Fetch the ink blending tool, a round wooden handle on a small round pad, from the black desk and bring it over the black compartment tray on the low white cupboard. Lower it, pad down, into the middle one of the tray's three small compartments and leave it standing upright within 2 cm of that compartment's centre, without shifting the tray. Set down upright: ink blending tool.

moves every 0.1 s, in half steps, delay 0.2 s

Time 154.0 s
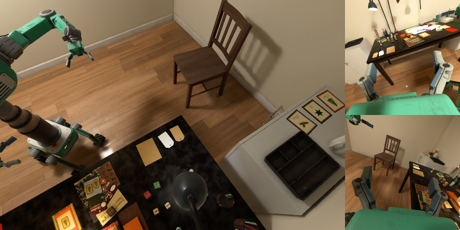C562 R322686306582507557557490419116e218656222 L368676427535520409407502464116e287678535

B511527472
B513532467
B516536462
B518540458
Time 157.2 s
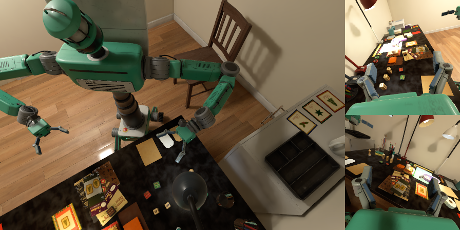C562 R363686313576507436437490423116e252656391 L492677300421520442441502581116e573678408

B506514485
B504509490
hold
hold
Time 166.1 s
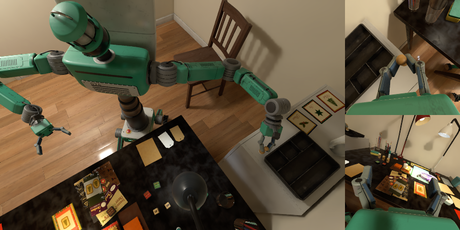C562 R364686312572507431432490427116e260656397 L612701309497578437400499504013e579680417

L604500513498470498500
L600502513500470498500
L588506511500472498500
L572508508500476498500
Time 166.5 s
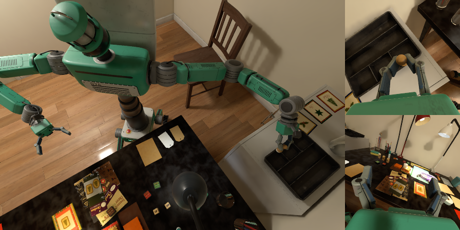C562 R364686312572507431432490427116e260656397 L634701311509578438401499484013e580677411

L550506508500482498500
L530502506500486498500
L514500504
L502498502500498498500
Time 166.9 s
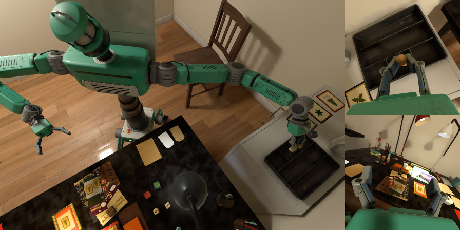C562 R364686311572507431432490427116e260656397 L651703313520578440405499467013e581675405

hold
hold
L498494502
hold
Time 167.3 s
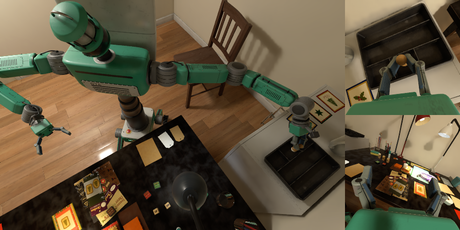C562 R364686312572507432432490427116e260656397 L653704313523578441407500464013e581674404

hold
L498494502
hold
L498494502
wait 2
L498510502
L498524504
L500534504500498500500e498516500
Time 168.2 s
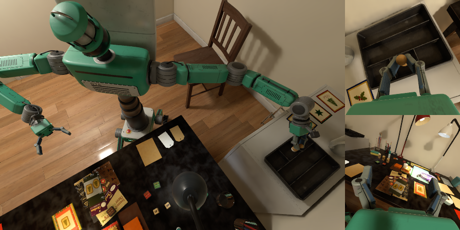C562 R364686312572507431432490427116e260656397 L653704313523578441407500464013e581674404

L500538504e498514500
L500536504
L498530504
L498522504
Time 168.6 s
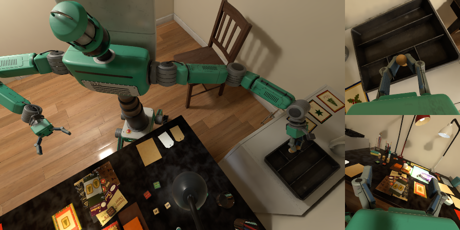C562 R364686312572507431432490427116e260656397 L653711313523578441407500463013e581676405

L498516502
L498508502
L498502502
hold
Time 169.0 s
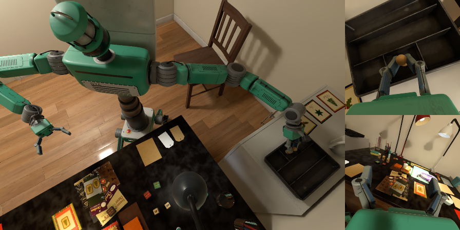C562 R364686312572507432432490427116e260656397 L653718313523578442407500463013e581677405

L498498502
hold
hold
L498498502502500500519
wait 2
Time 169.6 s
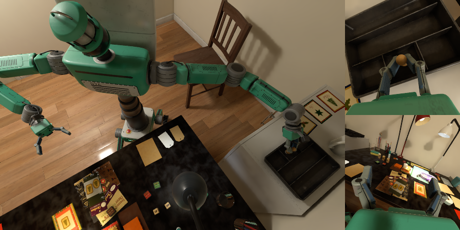C562 R364686312572507431432490427116e260656397 L653718313523578442407500463013e581678405

hold
hold
hold
hold
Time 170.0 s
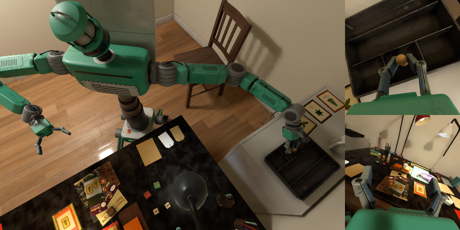C562 R364686312572507431432490427116e260656397 L653719313523578442407500463030e581677405

hold
L496490506
L494482510
L492466520500502500507
L488450528
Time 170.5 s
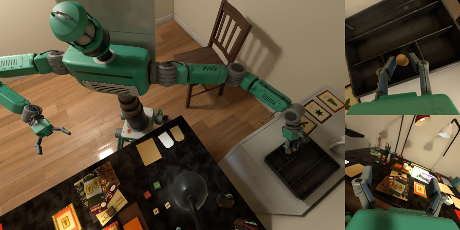C562 R364686311572507432432490427116e260656397 L653718313523578442407500463032e581677406

L484438538500500500514
L482430542
L482432544500500500512
L482440542e494504526
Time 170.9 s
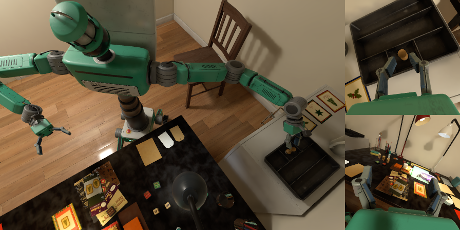C562 R364686312573507432432490427116e260656397 L651709319523578442407501464041e580677411

L484450536500500502507
L488462528
L492476518
L494488508
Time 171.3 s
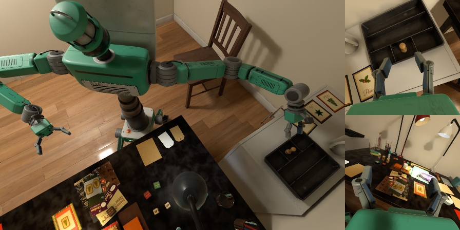C562 R364686312572507431432490427116e260656397 L647697327523578442407500464060e579677418

L498494502
hold
hold
hold
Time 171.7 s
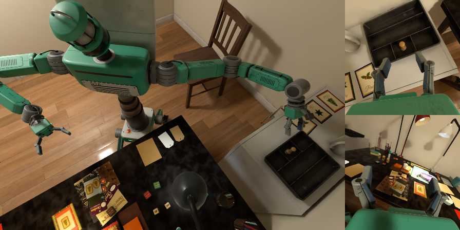C562 R364686312572507431432490427116e260656397 L647694330522579442407500464060e578677419

hold
L498498502
hold
L498496504
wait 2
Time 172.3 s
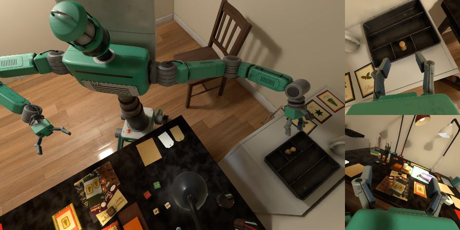C562 R364686312572507432432490427116e260656397 L647694330522579442407500464060e579677419

hold
hold
hold
hold
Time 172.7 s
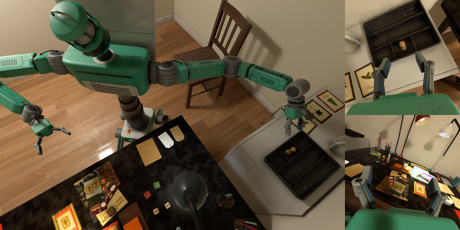C562 R364686312572507431432490427116e260656397 L647694330522579442407500464060e578677420

hold
hold
hold
hold
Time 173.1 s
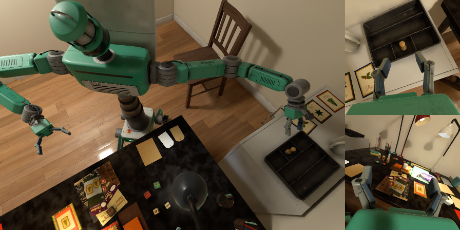C562 R364686312572507431432490427116e260656397 L647694330522579442407500464060e578677420

done
